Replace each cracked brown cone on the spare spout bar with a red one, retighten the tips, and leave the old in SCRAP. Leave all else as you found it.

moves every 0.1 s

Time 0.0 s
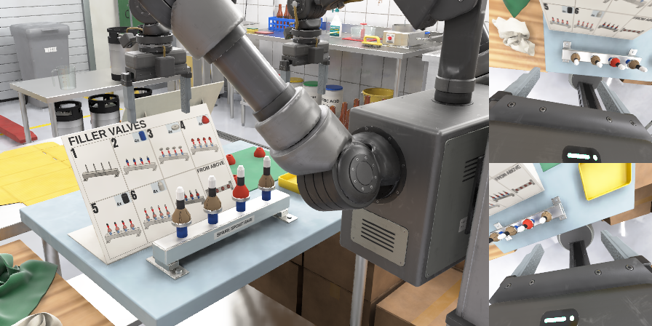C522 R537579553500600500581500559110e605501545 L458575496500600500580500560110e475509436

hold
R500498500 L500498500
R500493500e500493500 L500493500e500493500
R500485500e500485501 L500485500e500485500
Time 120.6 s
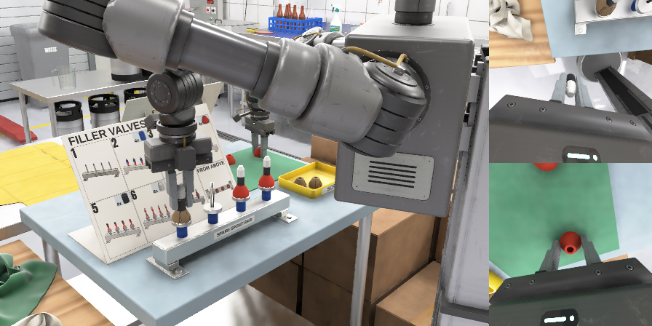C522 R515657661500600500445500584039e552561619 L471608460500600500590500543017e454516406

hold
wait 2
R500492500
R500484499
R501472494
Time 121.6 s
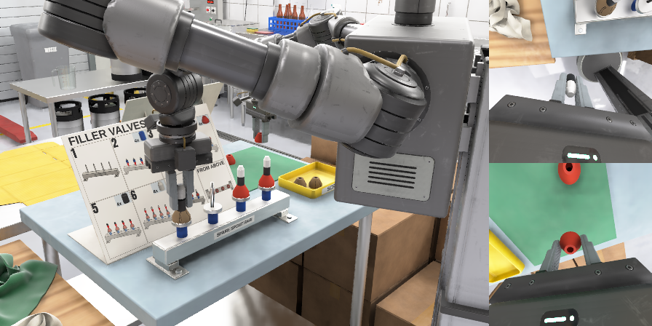C522 R515642654500600501445500584038e565547624 L471608460500600500590500543017e454516406

R503476448
R503480446
R503482446
R503481445e506485500
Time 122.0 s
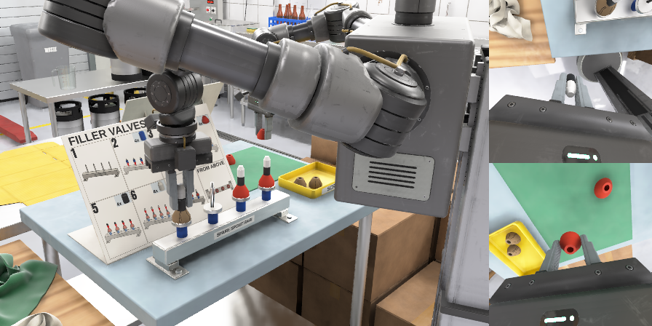C522 R516632633500600501445499584038e573542626 L471608460500600500590500543017e454516406

R503481444e499482498
R504481444e494479496
R504481445e490480495
R503481445e486482494
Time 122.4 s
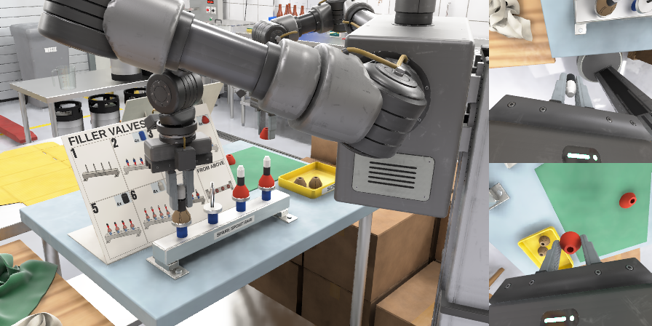C522 R518623608500600500445499584038e572534625 L471608460500600500590500543017e454516406

R503481445e481483492
R502482445500500499500e474476488
R500482444e469474485
R498483443e464476481
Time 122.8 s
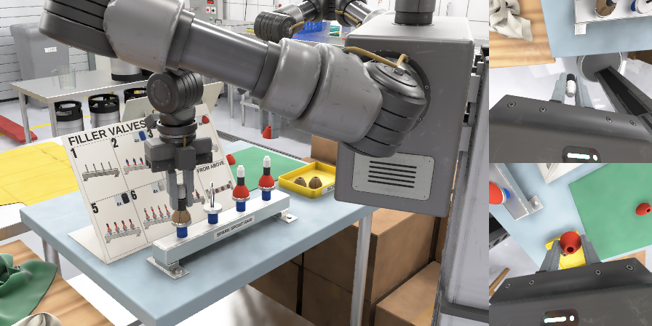C522 R519615585500600501445499584038e562524620 L471608460500600500590500543017e454516406

R494485444e460480478
R488488444499500500500e455481473
R483491445
R478494446
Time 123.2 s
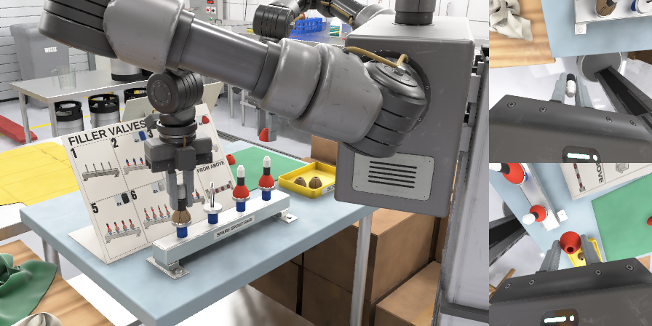C522 R514610563500600501445499584038e544516609 L471608460500600500590500543017e454516406

R474496447
R471498449
R468499450e458495456
R468499453e463497455
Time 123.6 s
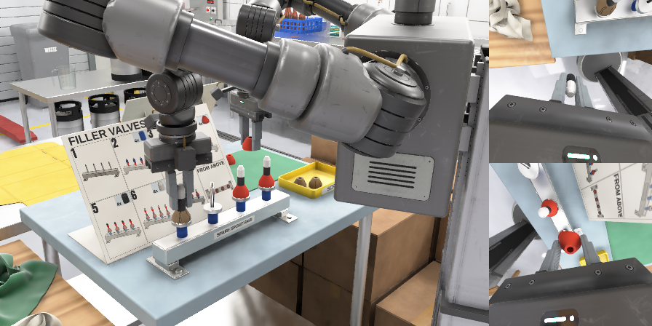C522 R503609542500600501445500584038e525514592 L470608460500600500590500543017e454516406

R469499454e468499457
R471500457e472501459
R473501460e476502461
R475502464e480503465
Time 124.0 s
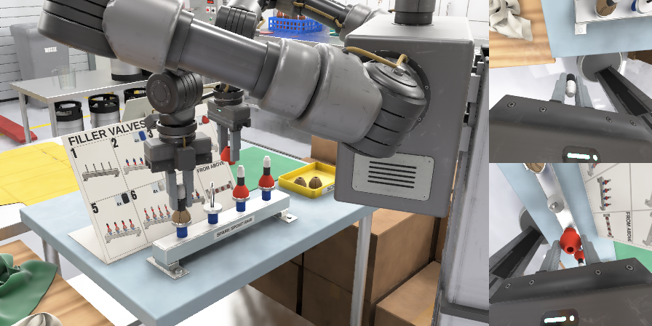C522 R490609524501600501445500584038e513514574 L471608460500600500590500543017e454516406

R479505470
R485509478
R489513485
R494514491
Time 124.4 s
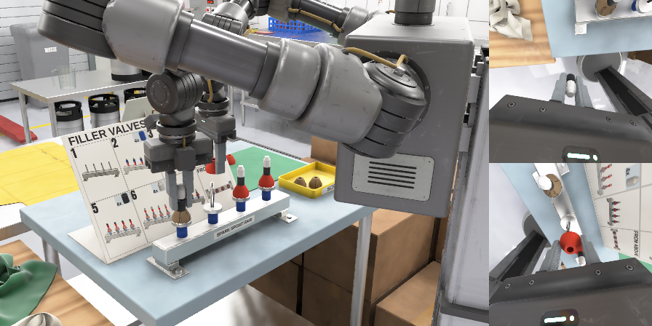C522 R483612514500600500445500584038e507518564 L471608460500600500590500543017e454516406

R497512496
R500509499
R500506500
hold
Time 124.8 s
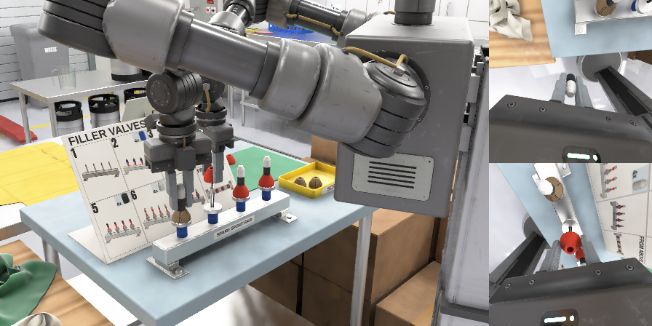C522 R482616512500600500445500584038e505521563 L471608460500600500590500543017e454516406

hold
hold
R500501500
R500503500
R500505500
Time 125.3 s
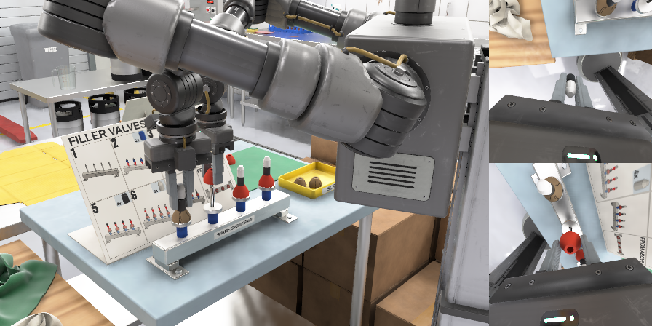C522 R482617512500600500445500584038e505521563 L471608460500600500590500543017e454516406

R500505500
R500505500
R501505500
R501505500
